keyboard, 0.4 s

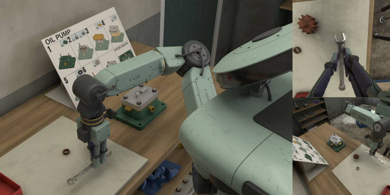R -142 765 775, 0 100 0, 76 0 -65, 14. Base. Camera 848, 1 57 82, 100 -1 0

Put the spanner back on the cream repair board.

> f43 q1 x14
